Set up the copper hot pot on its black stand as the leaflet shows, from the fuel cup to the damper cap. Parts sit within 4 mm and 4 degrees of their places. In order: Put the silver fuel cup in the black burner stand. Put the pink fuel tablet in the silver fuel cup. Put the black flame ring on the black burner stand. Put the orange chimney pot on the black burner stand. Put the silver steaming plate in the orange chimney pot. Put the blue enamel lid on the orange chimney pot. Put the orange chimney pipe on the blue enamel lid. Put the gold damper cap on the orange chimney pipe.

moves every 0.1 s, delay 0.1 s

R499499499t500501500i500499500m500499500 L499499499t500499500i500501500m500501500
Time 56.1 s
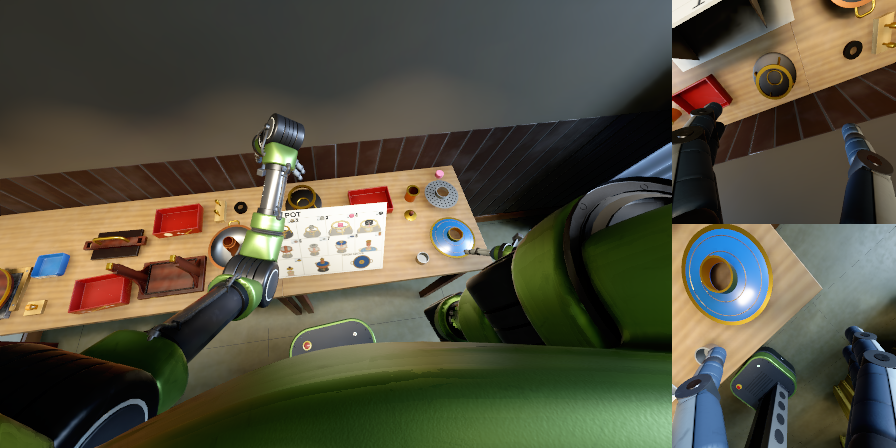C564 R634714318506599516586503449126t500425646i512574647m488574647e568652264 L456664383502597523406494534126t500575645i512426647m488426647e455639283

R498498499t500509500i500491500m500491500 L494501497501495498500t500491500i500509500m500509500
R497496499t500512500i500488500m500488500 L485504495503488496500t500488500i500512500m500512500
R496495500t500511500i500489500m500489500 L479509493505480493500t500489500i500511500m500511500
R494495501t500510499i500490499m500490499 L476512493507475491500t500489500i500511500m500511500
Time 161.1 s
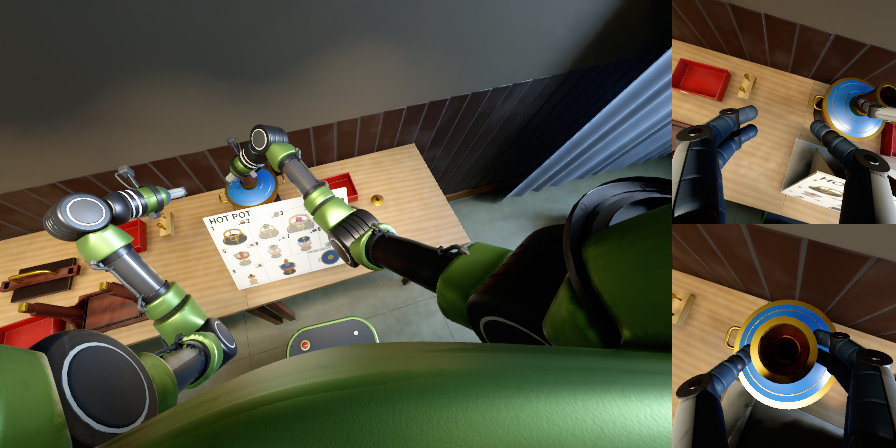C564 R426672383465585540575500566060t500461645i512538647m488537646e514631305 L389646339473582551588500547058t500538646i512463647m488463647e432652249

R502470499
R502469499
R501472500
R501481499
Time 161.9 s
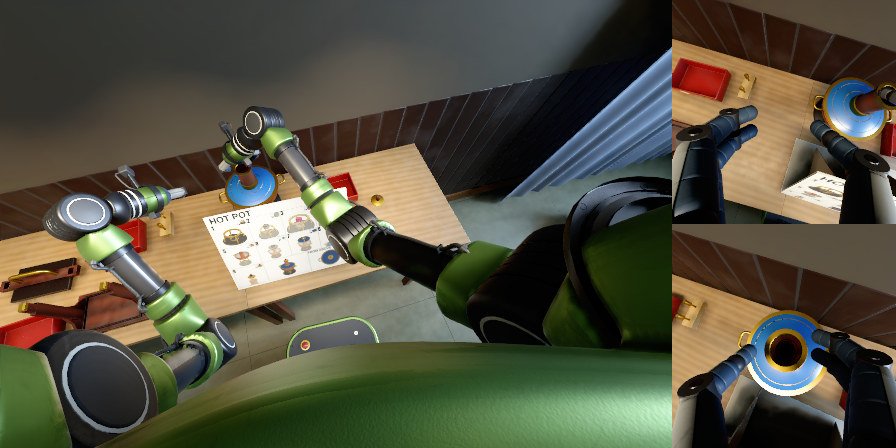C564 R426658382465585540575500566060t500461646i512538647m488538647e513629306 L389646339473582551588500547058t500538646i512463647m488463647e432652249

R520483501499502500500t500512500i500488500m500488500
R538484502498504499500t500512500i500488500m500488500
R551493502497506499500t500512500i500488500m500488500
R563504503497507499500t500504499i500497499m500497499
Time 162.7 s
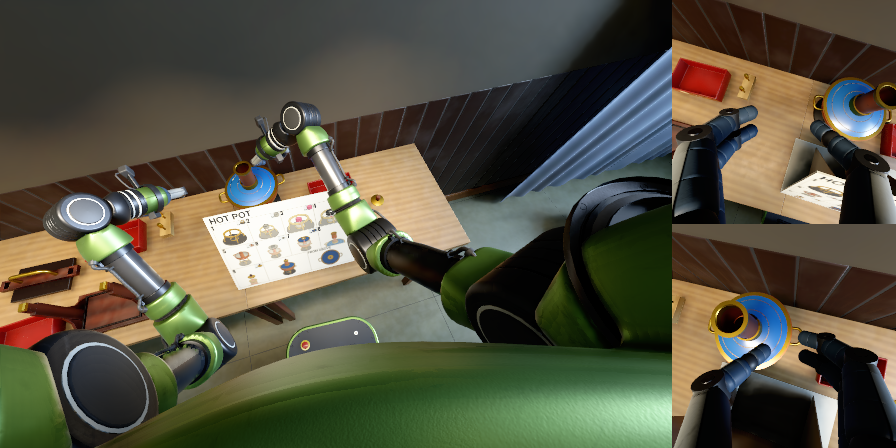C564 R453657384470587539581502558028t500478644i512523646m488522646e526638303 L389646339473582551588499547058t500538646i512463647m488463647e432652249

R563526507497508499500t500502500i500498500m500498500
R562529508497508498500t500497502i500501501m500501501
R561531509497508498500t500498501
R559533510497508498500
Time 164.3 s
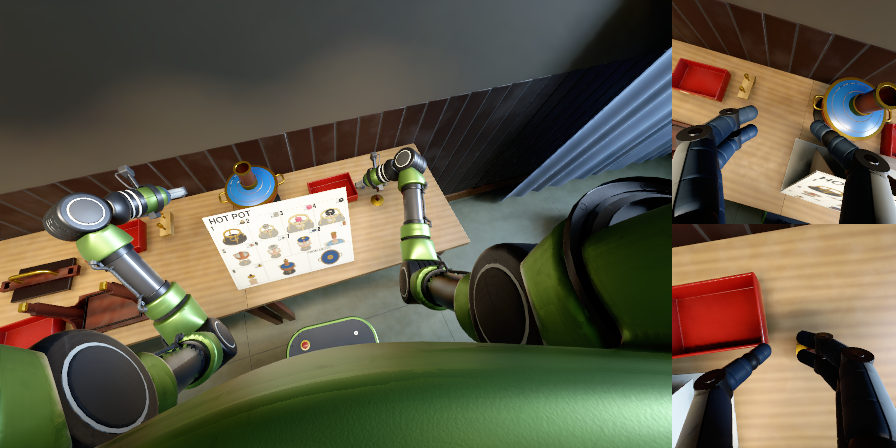C564 R534699388490592538597501524028t500477645i512522647m488522647e554650285 L388646339473582551588500547058t500538646i512463647m488463647e432652249

R521523496500503499500
R511516497
hold
hold
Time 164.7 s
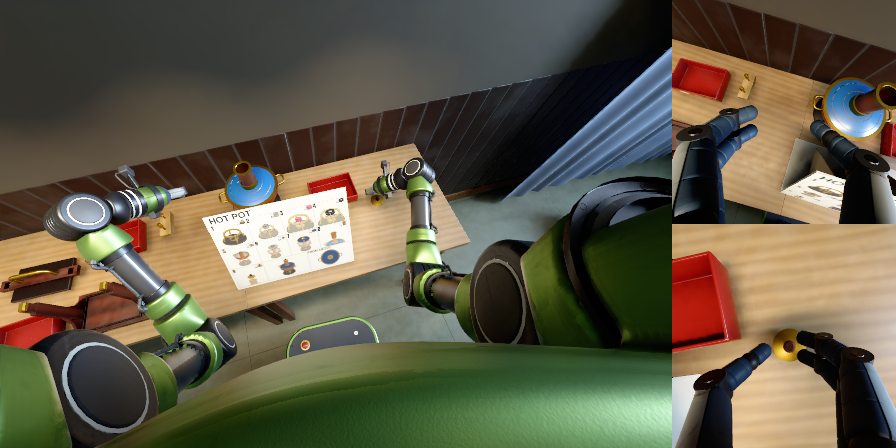C564 R543708387492592538598500520028t500477645i512522647m488522647e556650283 L388646339473582551588500547058t500538646i512463647m488463647e432652249

hold
R500499499
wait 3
R499499499
hold
hold
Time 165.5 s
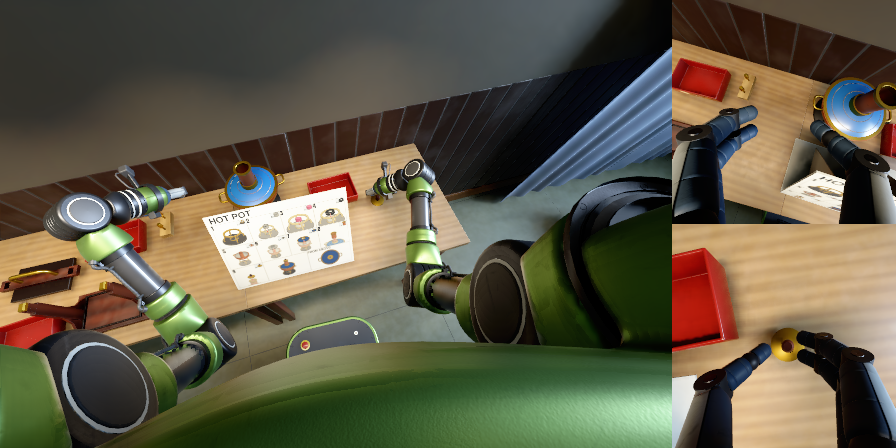C564 R543708387493592538598499520028t500477645i512522647m488522647e556650283 L388646339473582551588500547058t500538646i512463647m488463647e432652249

hold
R501506499500500501500
R502513499
R502518499
R501518500
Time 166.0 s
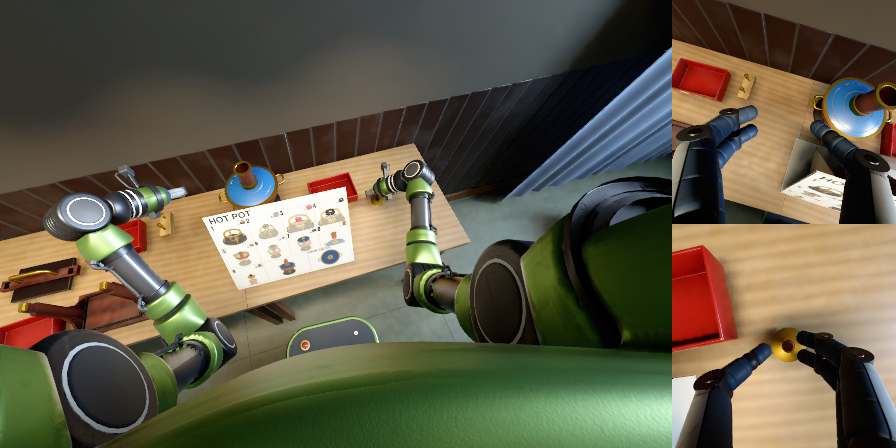C564 R543710387492592538598500520028t500477645i512522647m488522647e556650283 L388646339473582551588500547058t500538646i512463647m488463647e432652250

R500516499
R500513499
R500508499
hold
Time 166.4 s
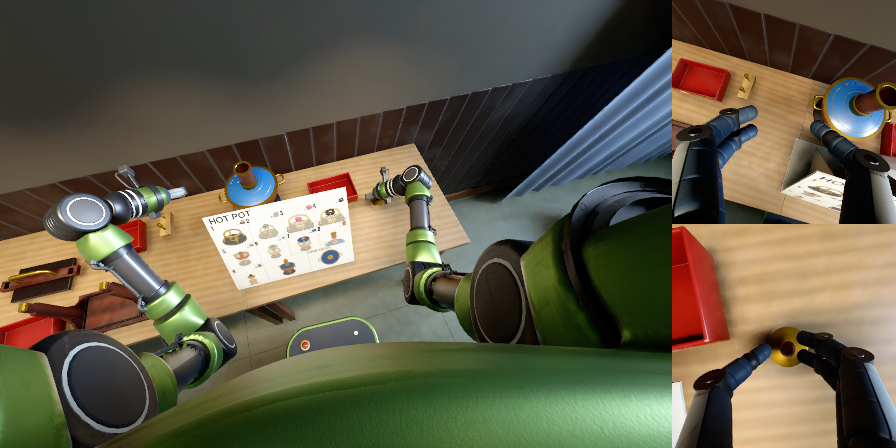C564 R543715387492592538598500520028t500477645i512522647m488522647e556650284 L388646339473582551588500547058t500538646i512463647m488463647e432652249

hold
Rt500504500i500496500m500496500
Rt500505500i500495500m500495500
Rt500505500i500495500m500495500
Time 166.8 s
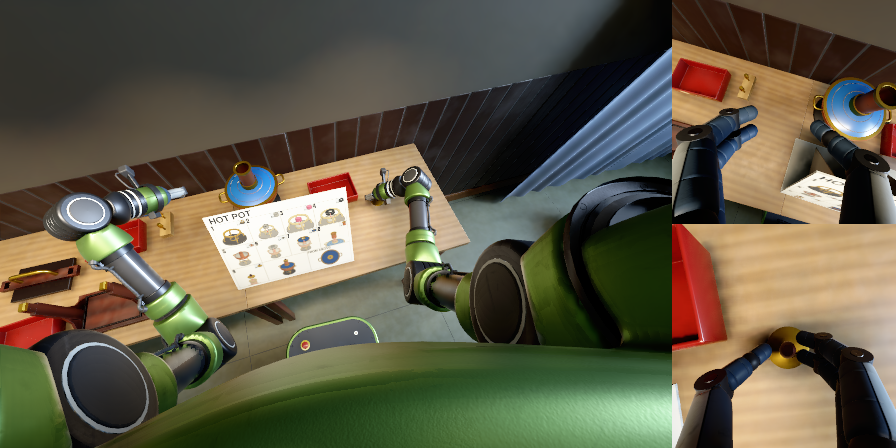C564 R543717387492592538598500520025t500479645i512521647m488520647e556650284 L388646339473582551588500547058t500538646i512463647m488463647e432652249

Rt500505500i500495500m500495500
Rt500505500i500495500m500495500
Rt500505500i500495500m500495500
Rt500505500i500495500m500495500
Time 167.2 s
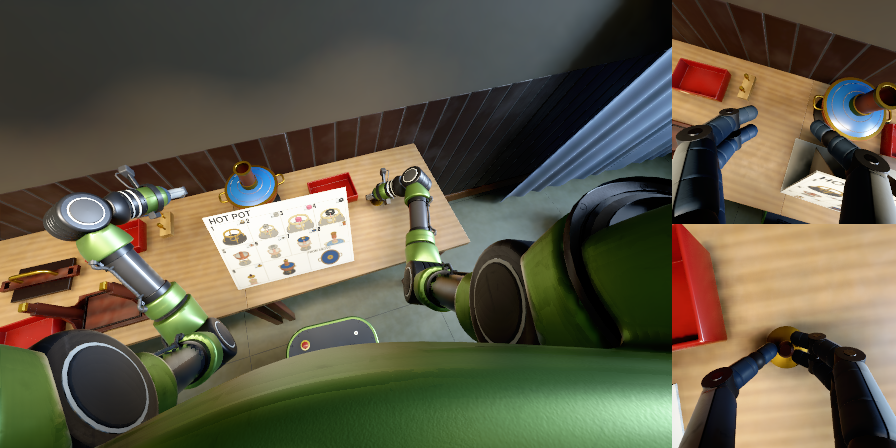C564 R543717387492592538598500520013t500485645i512515647m488515647e556650284 L388646339473582551588500547058t500538646i512463647m488463647e432652249

Rt500500499i500495500m500499500
Rt500503499i500498499m500497499
Rt500508496i500495497m500493497
Rt500513495i500492496m500490496
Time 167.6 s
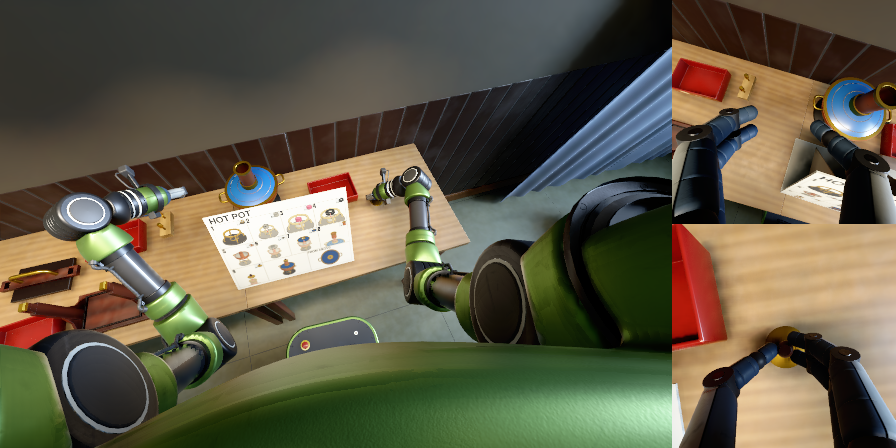C564 R543717387492592538598500520011t500485646i512512647m488513647e556650284 L388646339473582551588500547058t500538646i512463647m488463647e432652250

Rt500514494i500491496m500490496
Rt500512495
Rm500490496
hold
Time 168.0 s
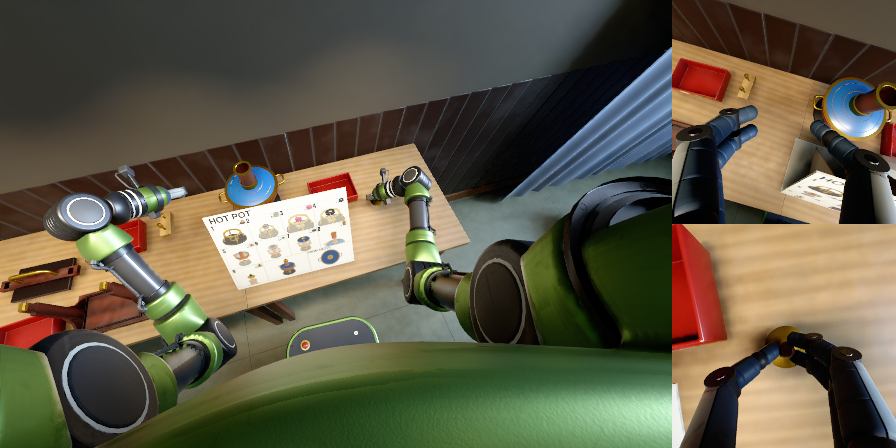C564 R543717387492592538598500520008t500487645i512512646m488513647e556650284 L388646339473582551588500547058t500538646i512463647m488463647e432652250

hold
R497490499500499500500
R492479500
R481467502500497500500
R470461503500495500500
R459457504500493499500
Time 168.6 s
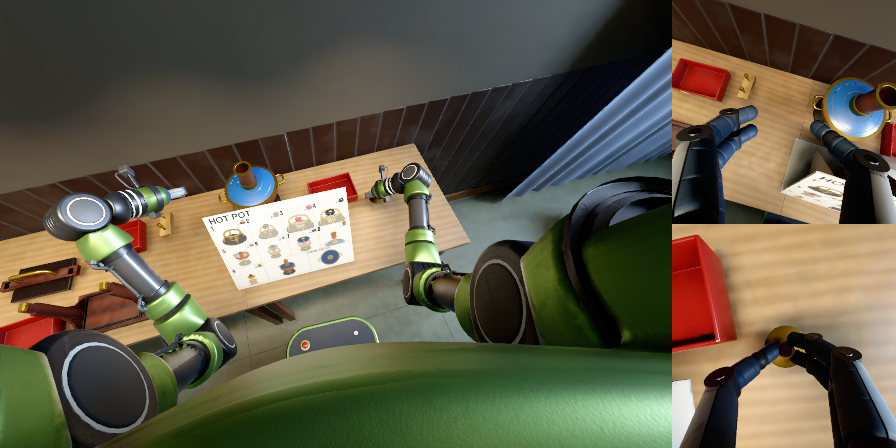C564 R541712387492592538598500521008t500487645i512512646m488513647e555650284 L388646339473582551588500547058t500538646i512463647m488463647e432652249

R452456505500493499500
R448457505500493499500
R446458505500492500500
R445459504500492500500
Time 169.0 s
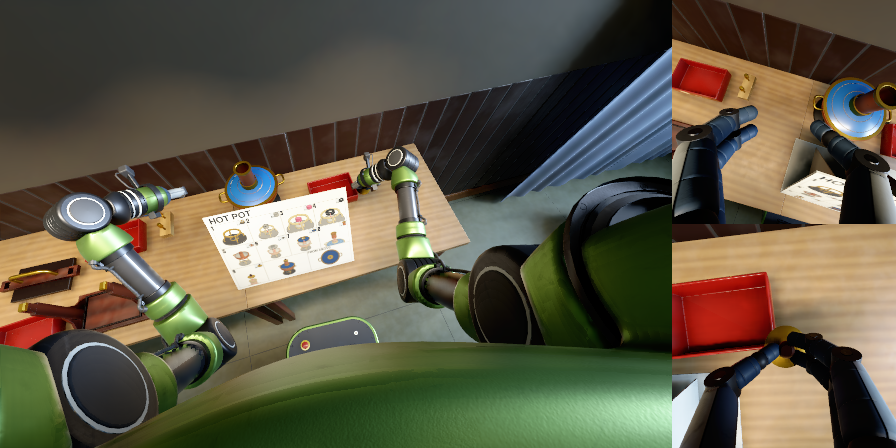C564 R525697389490592537596499529008t500487645i512512646m488513647e552649287 L388646339473582551588500547058t500538646i512463647m488463647e432652249

R445459504500492500500
R445460503500492500500
R445460502500492500500
R445460500500492500500
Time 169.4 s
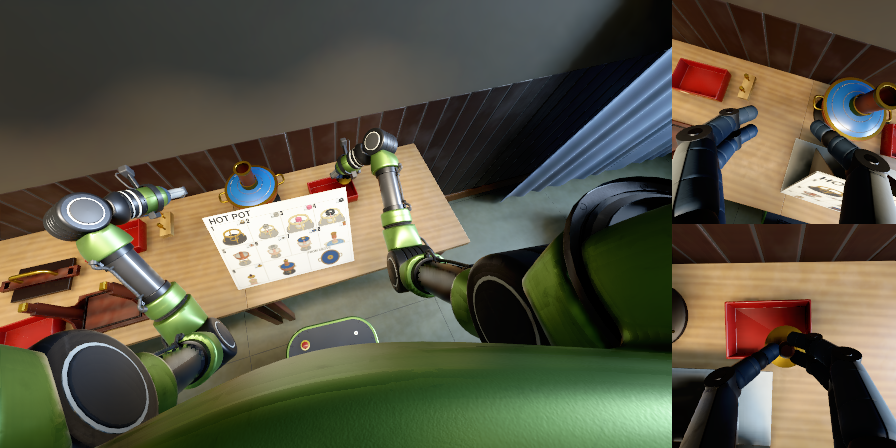C564 R506683391487592536593498537008t500487645i512512646m488513647e546647293 L388646339473582551588500547058t500538646i512463647m488463647e432652249

R444460499500493500500
R444460498500493500500
R444460498499493500500
R444461497499492500500
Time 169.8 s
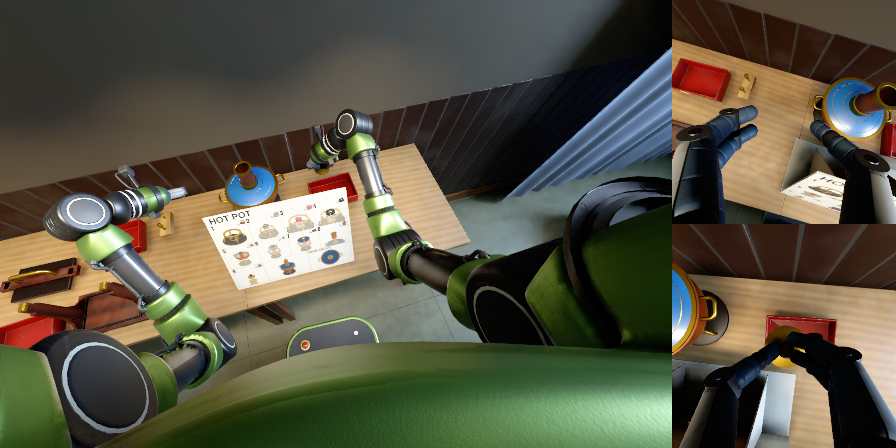C564 R487670391485593535589498545008t500487645i512512646m488513647e538642301 L388646339473582551588500547058t500538646i512463647m488463647e432652249

R443463496500492500500
R442466494500492500500
R440469492500493499500
R438474491500493499500
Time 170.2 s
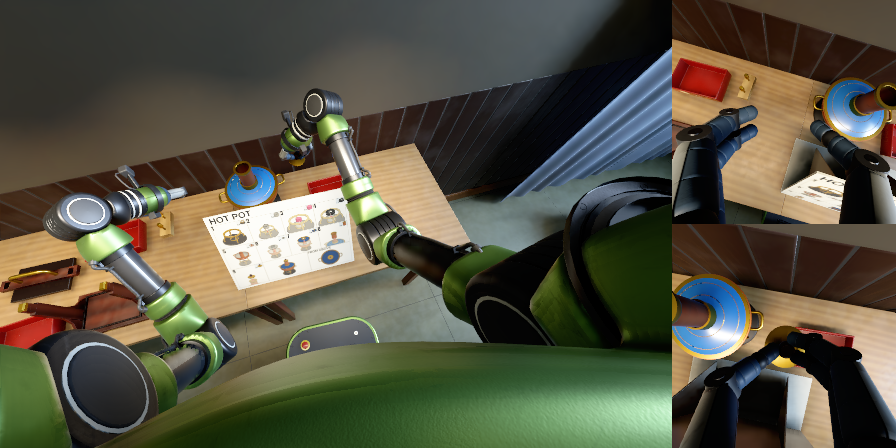C564 R467657390482593533584497553008t500487645i512512646m488513647e528635308 L389646339473582551588500547058t500538646i512463647m488463647e432652249

R437479489500493500500
R439486488500493500500
R442491487500493500500
R448497487500494500500
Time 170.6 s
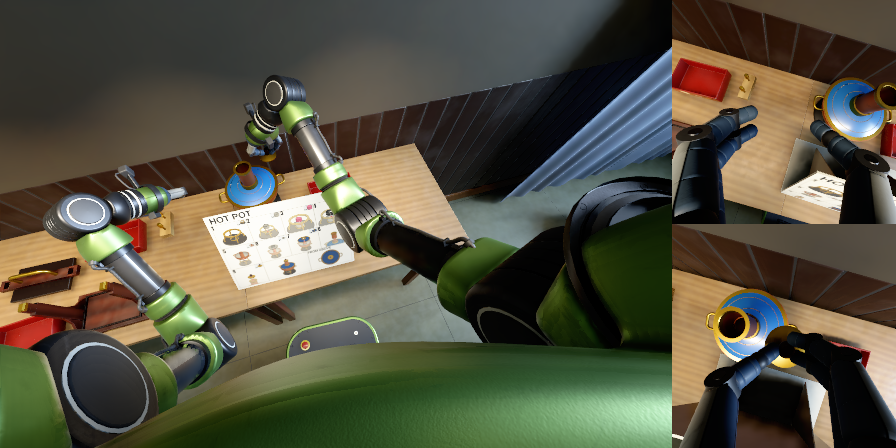C564 R448650387481593531580497559008t500487645i512512646m488513647e516626312 L389646339473582551588500547058t500538646i512463647m488463647e432652249

R455502488500495500500
R467509491
R477514493500497500500
R488512496
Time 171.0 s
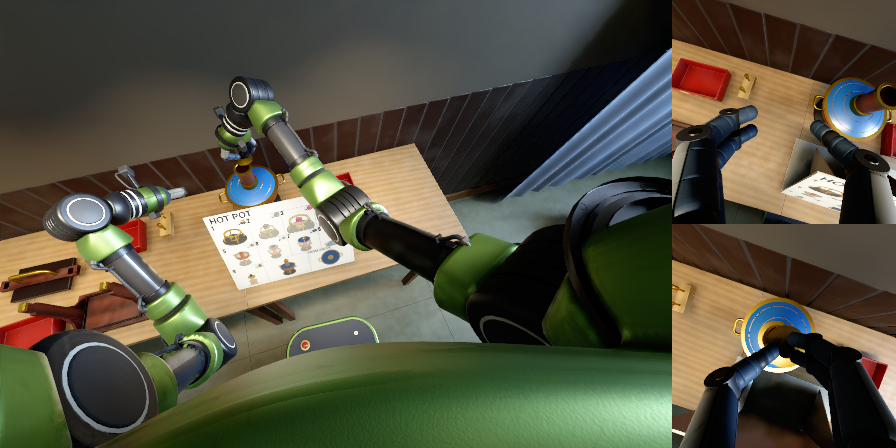C564 R428650383480593529576496565008t500487645i512512646m488513647e507619313 L389646339473582551588500547058t500538646i512463647m488463647e432652249

R496505498501499501500
hold
hold
hold
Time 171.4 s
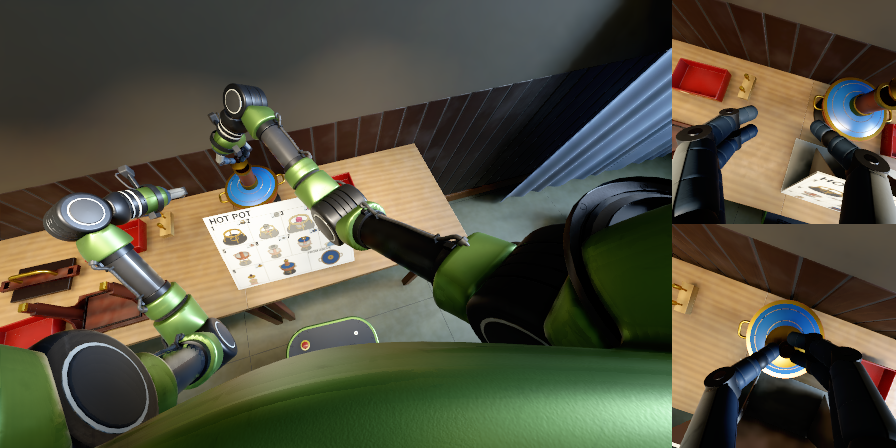C564 R425654382479593529575496566008t500487645i512512646m488513647e505618313 L389646339473582551588500547058t500538646i512463647m488463647e432652249

hold
hold
Rt500510496m500489495
R502499499
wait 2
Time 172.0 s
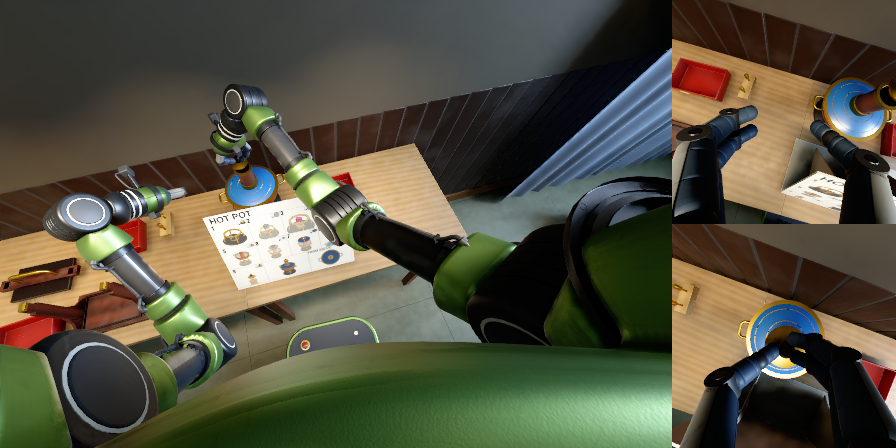C564 R425654382479593529575496566008t500487645i512512646m488513646e505619313 L389646339473582551588499547058t500538646i512463647m488463647e432652249

R502503499499500499500
R502508499498500499500
R502512500498500499500
R502513500498500499500
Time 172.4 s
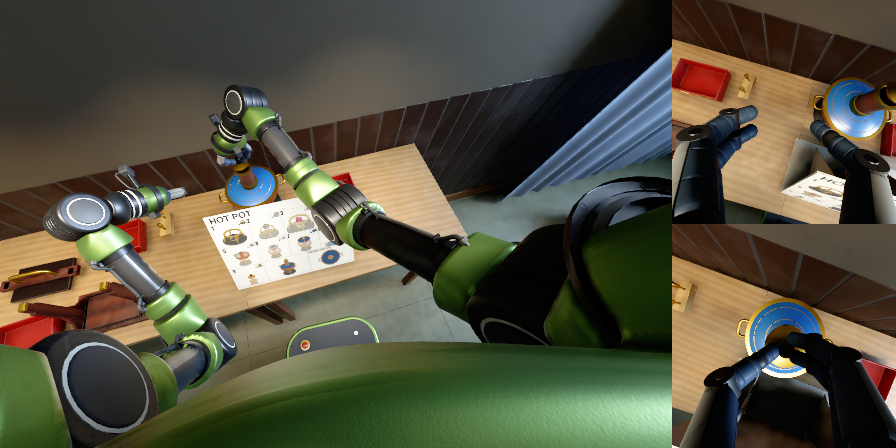C564 R425655382480594528575497566008t500487645i512512646m488512646e505618313 L389646339473582551588500547058t500538646i512463647m488463647e432652249

R502512500
R502510499
hold
hold
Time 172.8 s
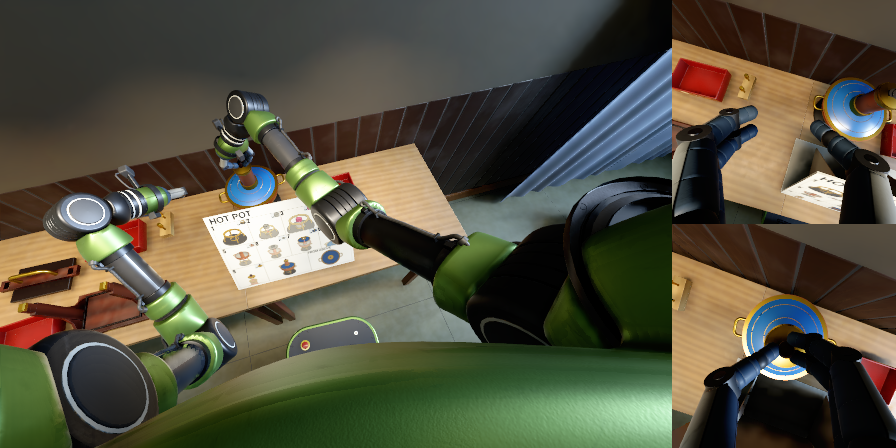C564 R425660382480594527575497566008t500487645i512512646m488512646e505618314 L389646339473582551588500547058t500538646i512463647m488463647e432652249

hold
Rt500505498i500496498m500495498
Rt500499500i500499500m500499500
Rt500498500i500502500m500501500
Rt500497500i500503500m500503500
Rt500497500i500504500m500504500
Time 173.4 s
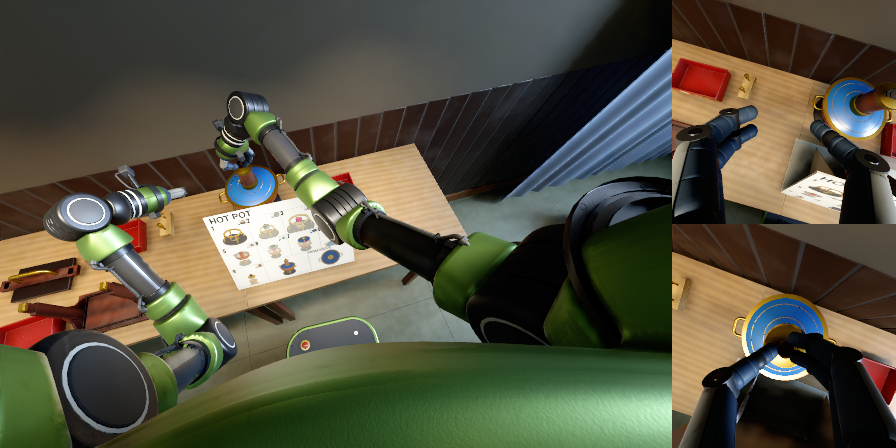C564 R425660382480594527575497566010t500485645i512513646m488513646e505618314 L389646339473582551588500547058t500538646i512463647m488463647e432652249

Rt500494500i500507500m500508500
Rt500494500i500507500m500508500
hold
Rm500502500
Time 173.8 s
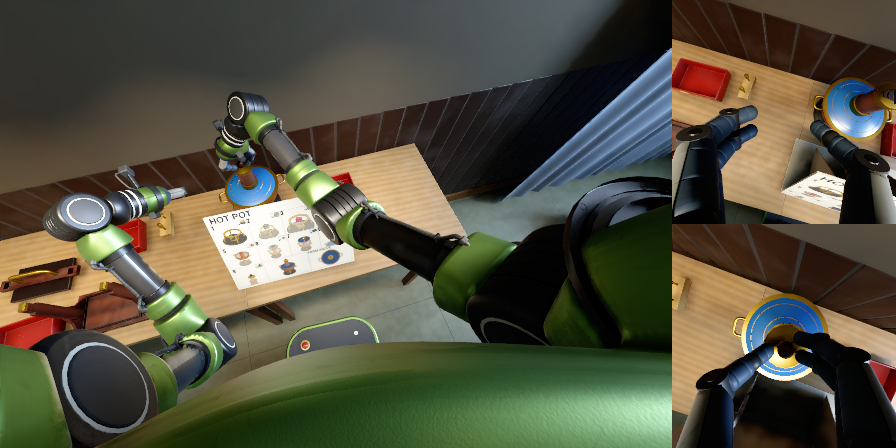C564 R425660382480594527575497566022t500480645i512519646m488519646e505618313 L389646339473582551588500547058t500538646i512463647m488463647e432652249

hold
R502495499t500499501
R502486499
R506476500t500490501i500509501m500509501
R512466501t500482500i500518501m500518501
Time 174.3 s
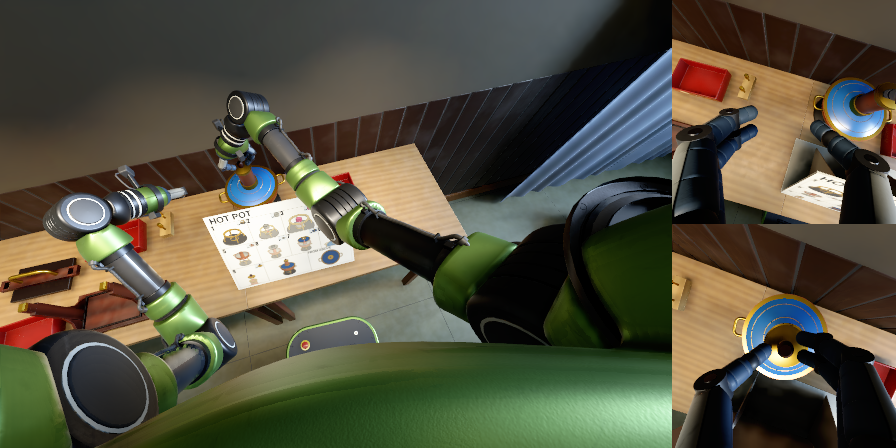C564 R425659382480594527575497566027t500477646i512521646m488522646e505618314 L389646339473582551588500547058t500538646i512463647m488463647e432652249

R520462504t500477499i500523500m500523500
R529462505
R533465506t500491500
R532469505i500504500m500504500
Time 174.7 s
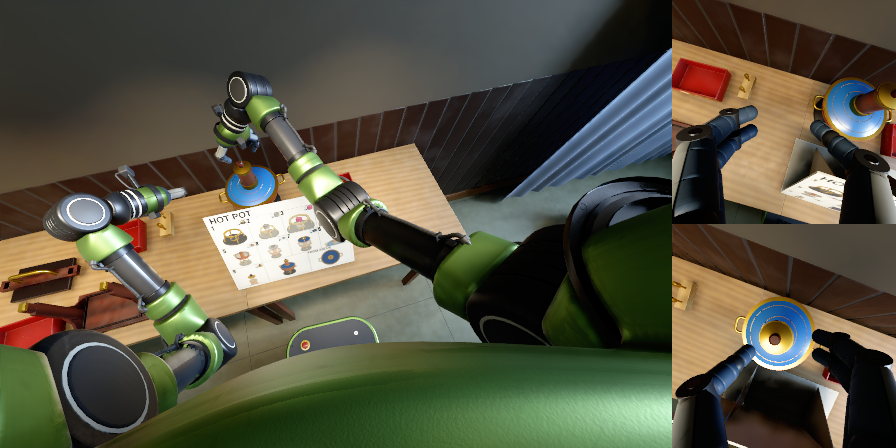C564 R431647384480594527575497566068t500457645i512541647m488541647e507618315 L389646339473582551588499547058t500538646i512463647m488463647e432652249

R528473505
R524477504
R518483502
R511490500
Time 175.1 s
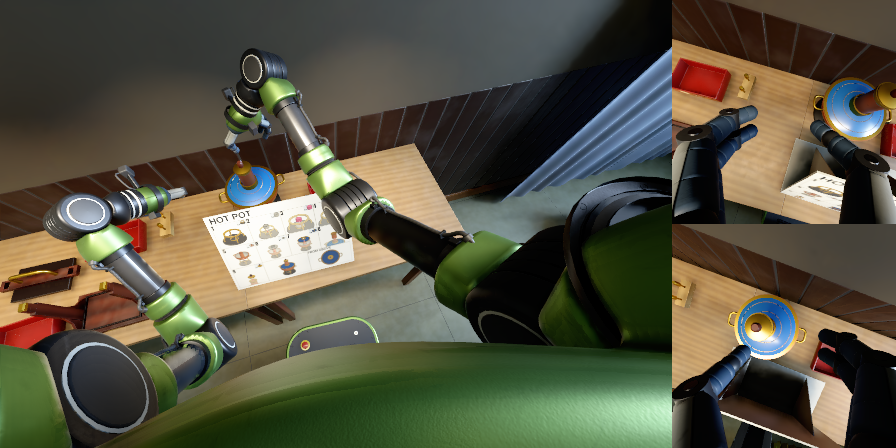C564 R440638385480594527575497566075t500454646i512545647m488545647e511619317 L389646339473582551588500547058t500538646i512463647m488463647e432652249

hold
hold
hold
hold
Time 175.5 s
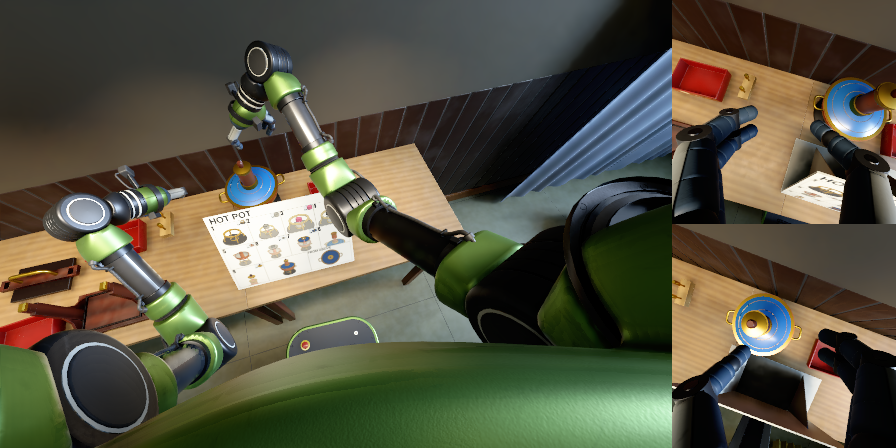C564 R443635386480594527575497566075t500454646i512545647m488545647e512619318 L389646339473582551588499547058t500538646i512463647m488463647e432652249

hold
hold
hold
hold
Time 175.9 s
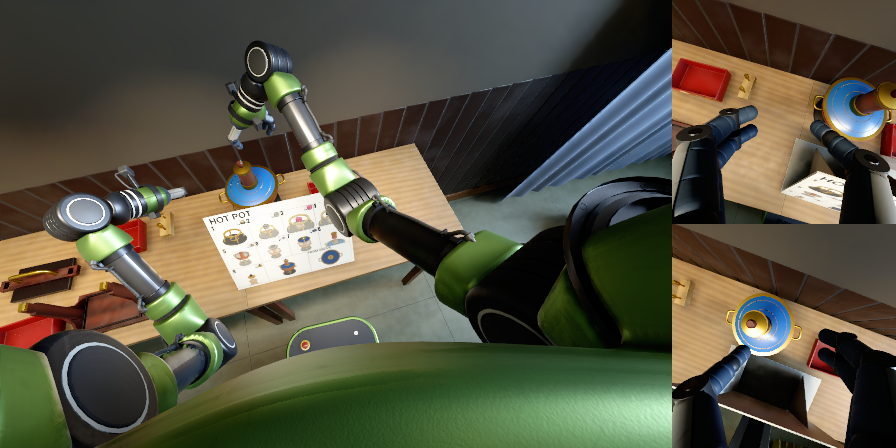C564 R443635386480594527575497566075t500454646i512545647m488545647e512619318 L389646339473582551588500547058t500538646i512463647m488463647e432652249

hold
hold
hold
hold
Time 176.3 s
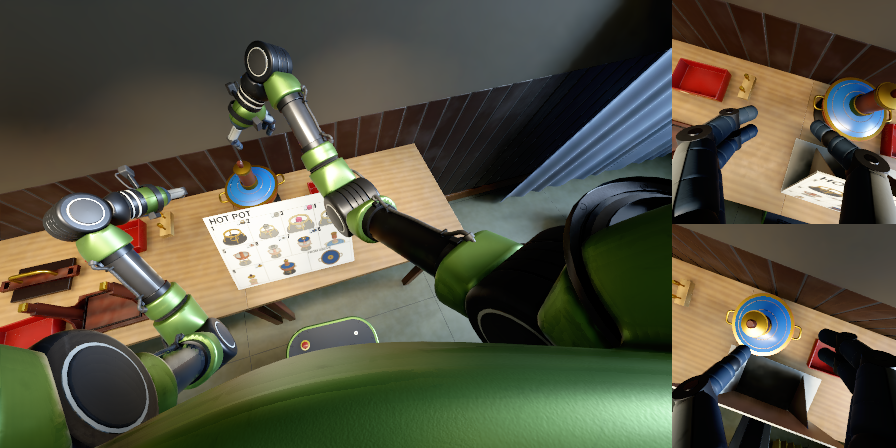C564 R443635386480594527575497566075t500454646i512545647m488545647e512619318 L389646339473582551588500547058t500538646i512463647m488463647e432652249

done
